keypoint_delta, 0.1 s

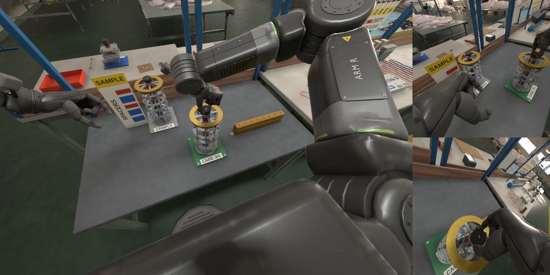R 2 384 410, -1 100 0, 61 0 79, 22, tips 12 22 124, 15 71 125, 6 45 63, -10 43 56, -22 42 51. L -344 341 315, 50 87 -7, -16 0 -99, 28, tips 15 -17 124, 15 -77 125, 6 -44 74, -10 -40 66, -22 -39 60. Base. Head -21 54. Camera 681, 0 82 57, 100 -1 0

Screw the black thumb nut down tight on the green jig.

R498499501503500520501500476t506519496i502482495m500500500r500500500l500500500 L500500500499500496500500505t500500500i500500500m500500500r500500499l500500500 B500500500
